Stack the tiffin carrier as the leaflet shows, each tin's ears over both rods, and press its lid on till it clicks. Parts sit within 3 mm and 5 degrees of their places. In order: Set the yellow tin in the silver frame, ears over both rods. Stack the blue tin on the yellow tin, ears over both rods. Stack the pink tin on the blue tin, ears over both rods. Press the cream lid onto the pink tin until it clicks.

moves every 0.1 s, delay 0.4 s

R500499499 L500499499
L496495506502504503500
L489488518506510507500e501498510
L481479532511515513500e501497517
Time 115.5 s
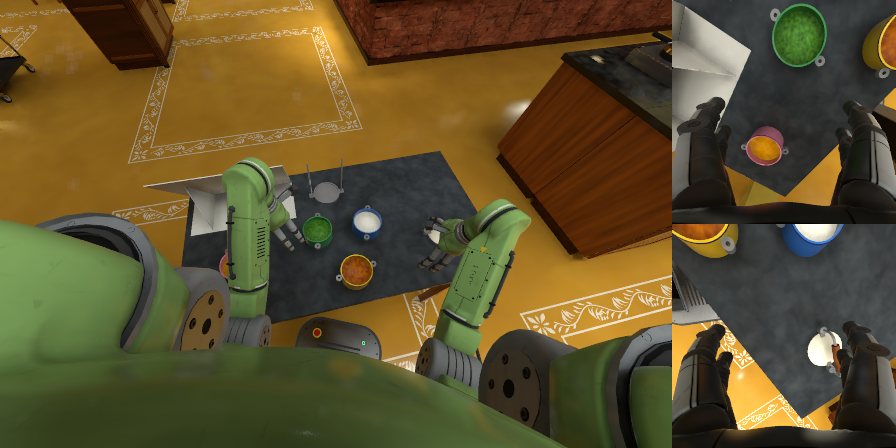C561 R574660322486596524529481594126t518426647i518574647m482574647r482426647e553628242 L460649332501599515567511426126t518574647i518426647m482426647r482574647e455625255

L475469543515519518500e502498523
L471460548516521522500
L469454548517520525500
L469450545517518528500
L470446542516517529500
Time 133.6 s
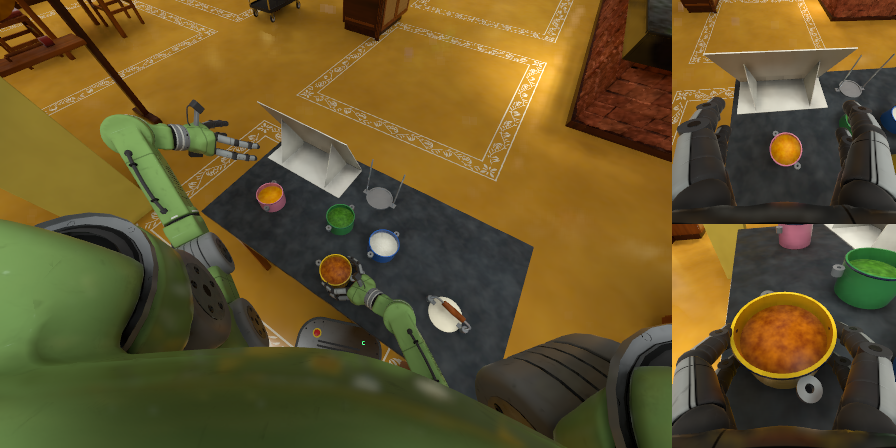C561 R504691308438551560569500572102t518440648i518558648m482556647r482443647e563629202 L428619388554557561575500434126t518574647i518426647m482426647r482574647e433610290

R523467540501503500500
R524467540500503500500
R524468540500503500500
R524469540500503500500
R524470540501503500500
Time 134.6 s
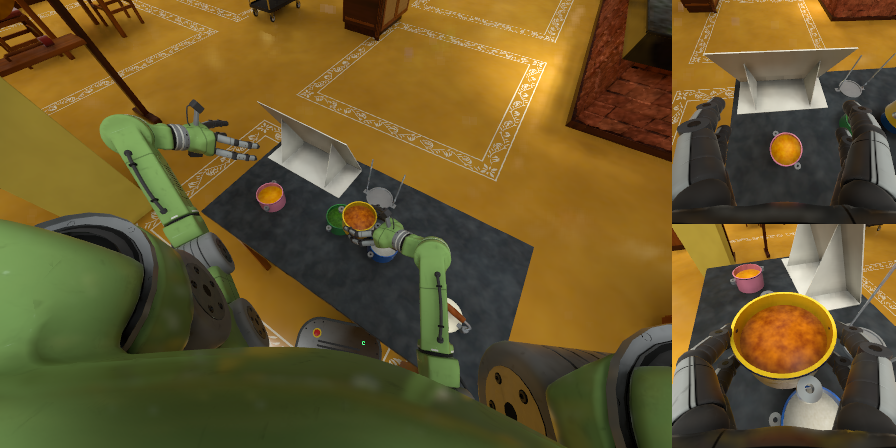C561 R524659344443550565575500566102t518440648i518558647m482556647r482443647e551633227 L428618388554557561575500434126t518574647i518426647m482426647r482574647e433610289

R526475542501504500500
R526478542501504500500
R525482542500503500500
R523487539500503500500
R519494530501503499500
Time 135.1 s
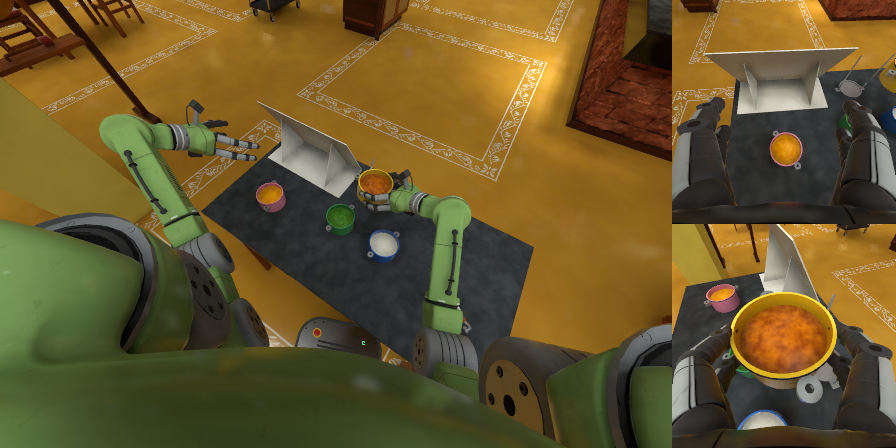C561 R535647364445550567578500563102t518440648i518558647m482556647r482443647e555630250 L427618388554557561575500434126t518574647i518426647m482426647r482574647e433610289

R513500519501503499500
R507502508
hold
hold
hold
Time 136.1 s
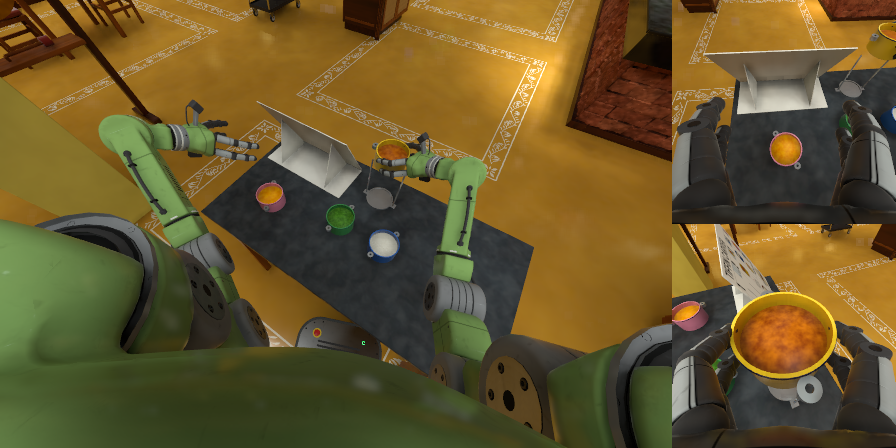C561 R550639390451550571582500557102t518440648i518558647m482556647r482443647e561623272 L427618387554557561575500434126t518574647i518426647m482426647r482574647e433610289

R502526499500499500500
R502524498
R501519498
R500516498
R500516498
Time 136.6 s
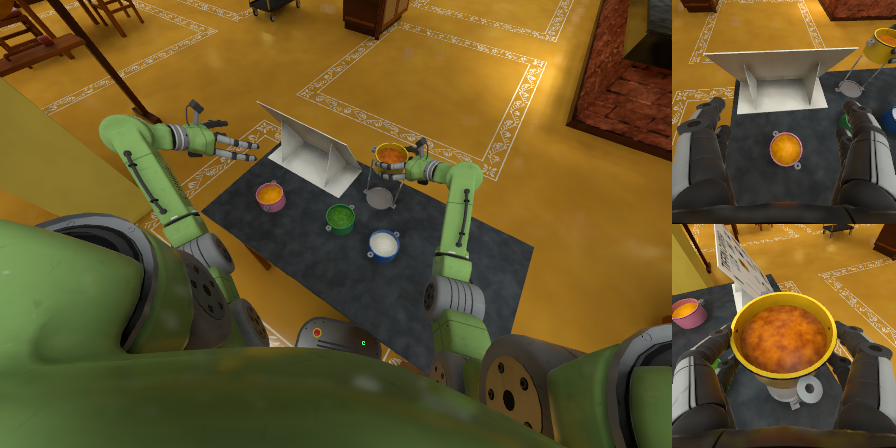C561 R550645390449550571581500558102t518440648i518558647m482556647r482443647e561625272 L427618387554557561575500434126t518574647i518426647m482426647r482574647e433610289

R500523498
R501530499
R501536498
R501538498
R501538498
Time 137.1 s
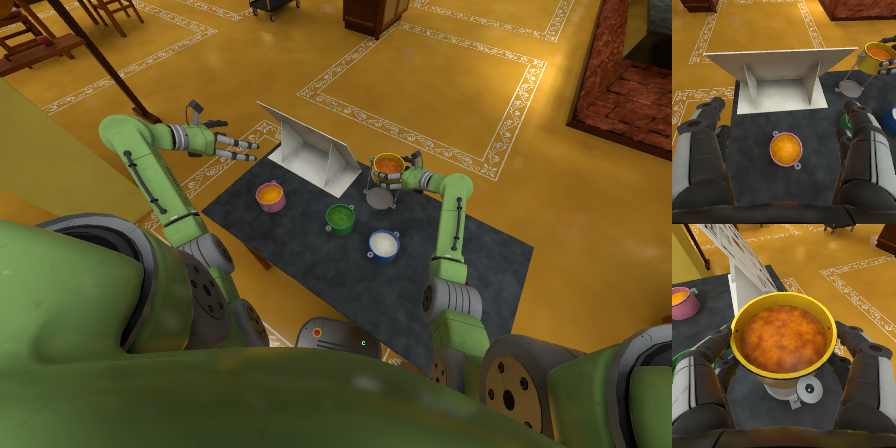C561 R550656390449550570581500558102t518440648i518558647m482556647r482443647e561627272 L427618387554557561575500434126t518574647i518426647m482426647r482574647e433610289

R500537498
R501535498
R501531498
R501524498
R500516498
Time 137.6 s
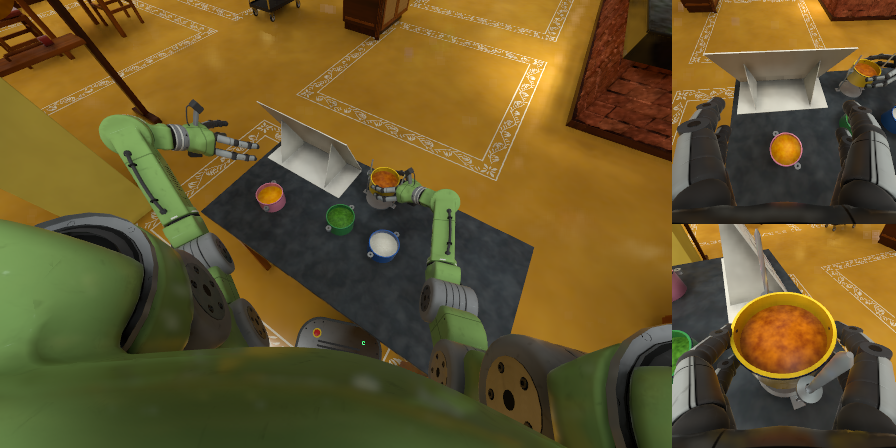C561 R550675390449550570581500559102t518440648i518558647m482556647r482443647e562631273 L427618387554557561575500434126t518574647i518426647m482426647r482574647e433610289

R500508498
R500502498
Rt500538498i500441489m500443489r500560488
hold
hold
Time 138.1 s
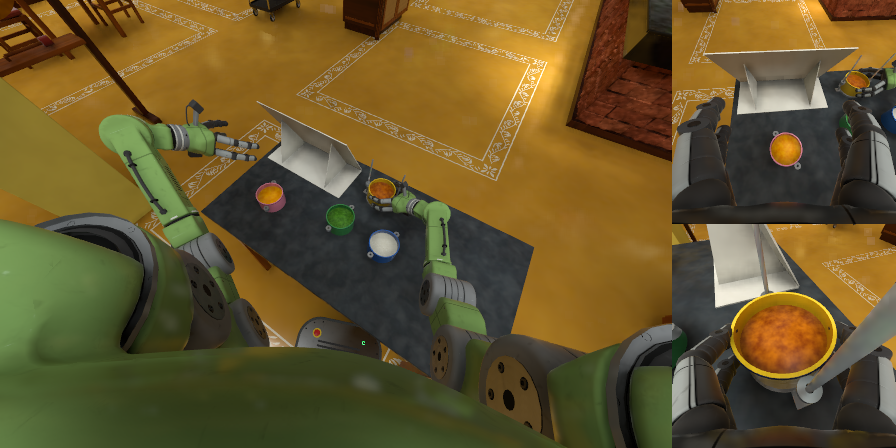C561 R550691390449550570581500558102t518440648i518558647m482556647r482443647e562632276 L427618387554557561575500434126t518574647i518426647m482426647r482574647e433610289

Rt500520501i500469499m500470499r500532499
Rt500501500i500500501m500500501r500500501
R500501498t500499500i500501500m500501500r500499500
R500500498t500499500i500501500m500501500r500499500
Rt500498500i500501500m500501500r500499500
Rt500498500i500501500m500502500r500498500
Rt500493500i500509500m500510500r500491500
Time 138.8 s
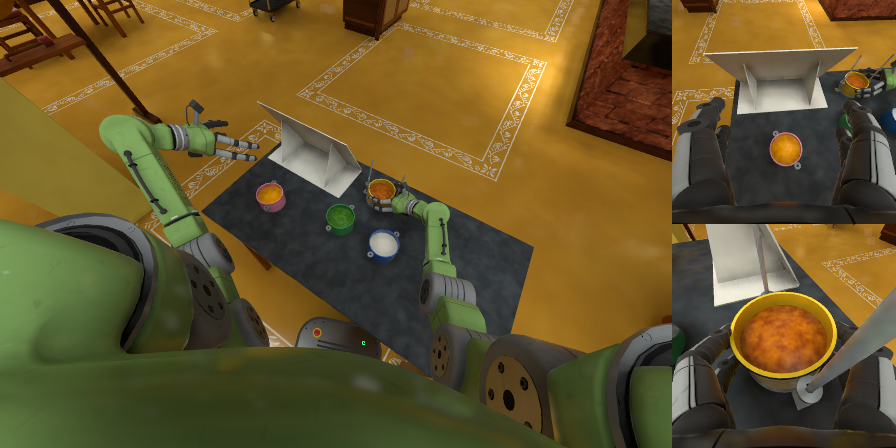C561 R550691391450550570581500558104t519439648i518559647m482557647r482442647e563632277 L427618388554557561575500434126t518574647i518426647m482426647r482574647e433610289

Rt500492500i500511500m500512500r500490500
Rt500494499
Ri500501499
Rr500499500
R501498499
hold
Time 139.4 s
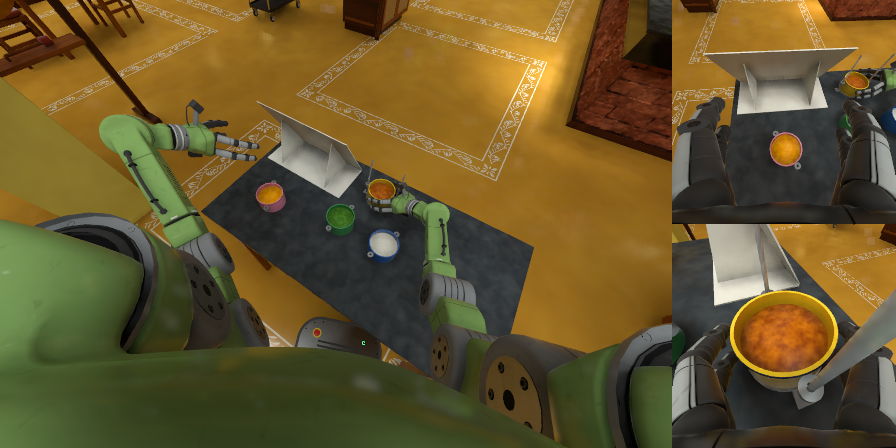C561 R550691390450550570581500558123t519431647i518570647m482568647r482432647e563632276 L427618388554557561575500434126t518574647i518426647m482426647r482574647e433610289

hold
hold
R506494491t500498500i500503500m500503499r500497499
R512488482
R520482471t500498500m500502500r500497500
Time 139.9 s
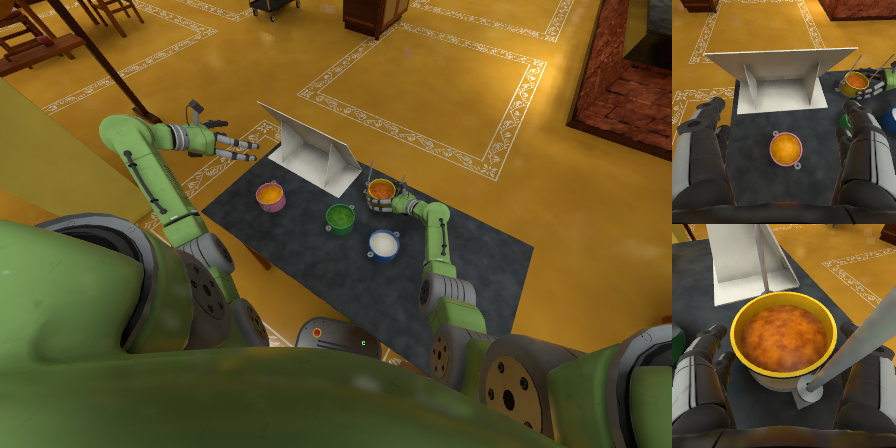C561 R550691390450550570581500558126t519428646i518571646m482571647r482429647e563632276 L427618388554557561575500434126t518574647i518426647m482426647r482574647e433610289

R524477464
R526474460501496501500
R524473460501492501500
R517478467501486501500
R508484476501482501500
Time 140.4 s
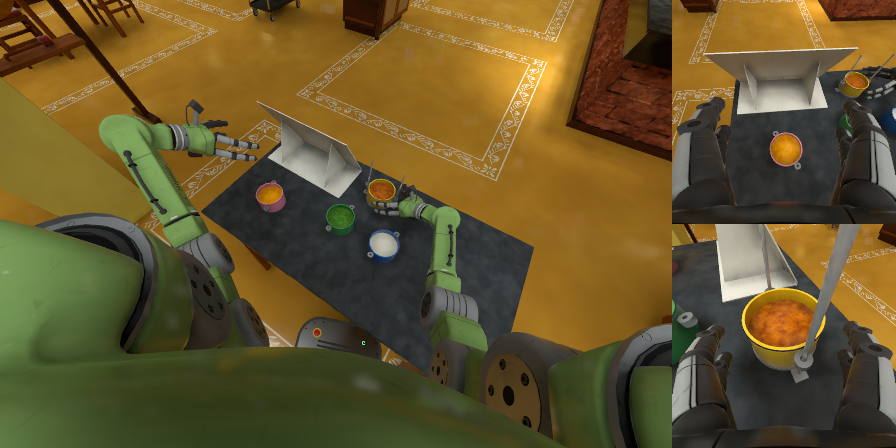C561 R556686382450550571581500558126t519426646i518574646m482574646r482426646e562634269 L427618387554557561575500434126t518574647i518426647m482426647r482574647e433610289

R504487481501479502500
R502490481501479502500
R502492480501479502500
R502495479501479502500
R502497480501479502500
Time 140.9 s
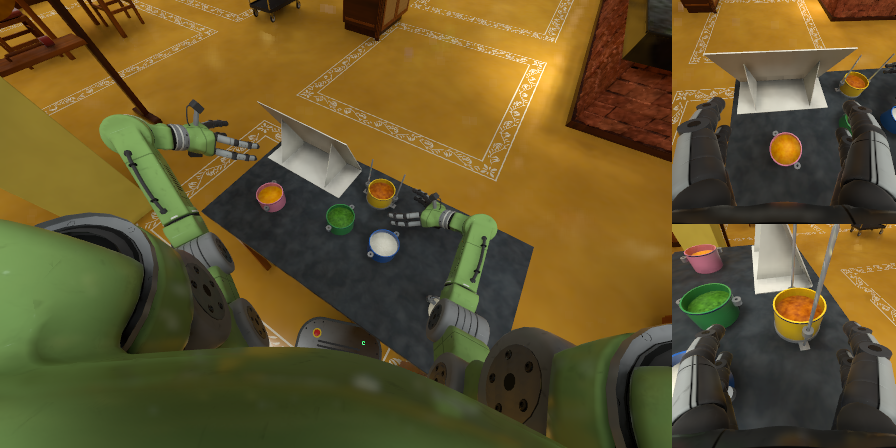C561 R564675365436548560568499573126t519426646i518574646m482574647r482426647e565634261 L427618388554557561575500434126t518574647i518426647m482426647r482574647e433610290

R501500481500479502500
R501503481500479502500
R501506481500479502500
R501508481500479502500
R501510481500479501500
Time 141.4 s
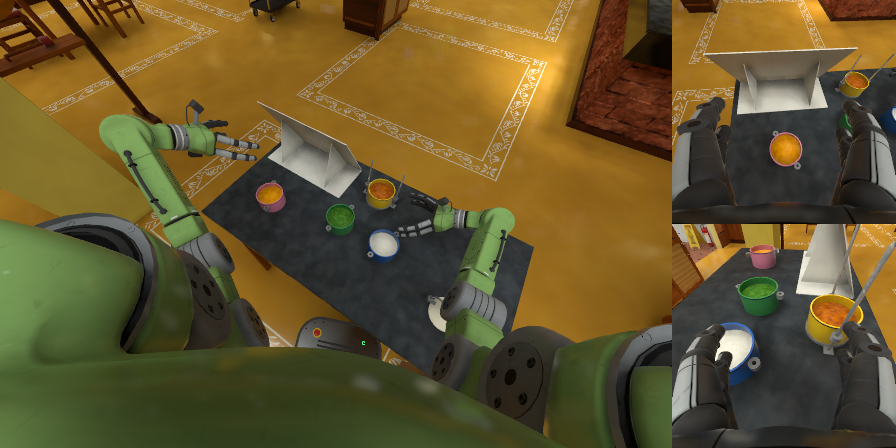C561 R564672354417545534538500593126t519426646i518574646m482574647r482426647e573629269 L427618388554557561575500434126t518574647i518426647m482426647r482574647e433610289

R501511481500480501500
R501511482500482501500
R500509486500486501500
R500505490500490500500
R500502494
